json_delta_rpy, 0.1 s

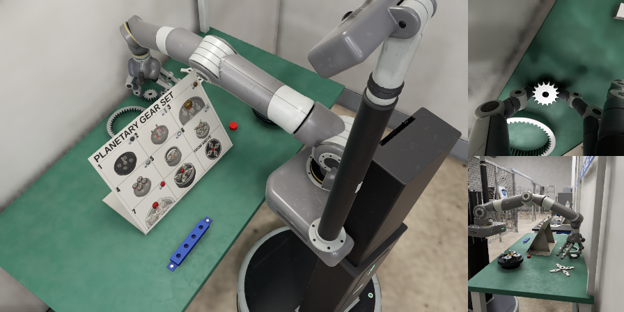R 789 139 24, 0 0 -100, -66 -75 0, 47, tips 0 -37 176, 30 120 161, 0 33 178, -30 122 159. Base. Camera -269 623 1199, 45 -37 -82, -65 -76 -1

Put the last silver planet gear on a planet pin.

{"arm": {"grip": 0.20, "index": {"index_x": 0.0, "index_y": -3.0, "index_z": 1.9}, "ring": {"ring_x": 0.0, "ring_y": -3.2, "ring_z": 2.1}}}
